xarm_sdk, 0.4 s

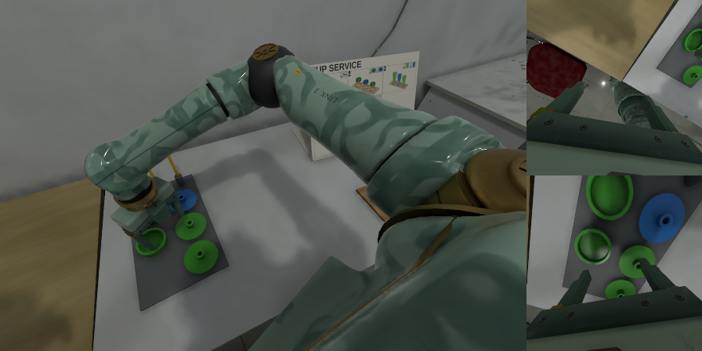R 492 -42 68, -1 -2 -100, 34 -94 1, 87. L 367 257 245, 0 0 -100, -2 -100 0, 102. Base. Head -43 49. Camera 164 -53 521, 48 -45 -75, -68 -73 0
right.set_servo_cartesian([492.2, -42.4, 68.1, 179.3, 1.1, 19.8])
right.set_gripper_position(672)
left.set_servo_cartesian([366.5, 256.9, 244.9, 179.9, 0.0, -1.1])
left.set_gripper_position(788)
base.move(0.0, 0.0, 0.0)
head.move(-43.1, 48.8)

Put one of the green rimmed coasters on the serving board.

right.set_servo_cartesian([514.5, -1.2, 67.1, 179.5, 0.6, 20.2])
left.set_servo_cartesian([366.4, 256.7, 245.0, 179.9, 0.0, -1.1])
